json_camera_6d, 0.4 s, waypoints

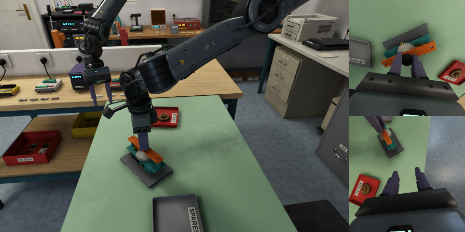R -267 -57 799, 26 96 -9, -92 22 -32, 44. L -96 84 671, 1 84 54, -17 -54 83, 28. Base. Camera 1401, -1 -84 -54
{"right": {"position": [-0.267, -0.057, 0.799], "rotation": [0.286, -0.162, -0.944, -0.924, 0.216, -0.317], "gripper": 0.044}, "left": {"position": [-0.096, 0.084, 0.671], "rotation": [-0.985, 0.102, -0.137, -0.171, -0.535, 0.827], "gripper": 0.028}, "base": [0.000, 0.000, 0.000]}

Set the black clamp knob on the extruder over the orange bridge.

{"right": {"position": [-0.267, -0.057, 0.799], "rotation": [0.286, -0.162, -0.945, -0.924, 0.216, -0.316], "gripper": 0.044}, "left": {"position": [-0.096, 0.084, 0.671], "rotation": [-0.978, 0.123, -0.169, -0.209, -0.531, 0.821], "gripper": 0.040}, "base": [0.000, 0.000, 0.000]}
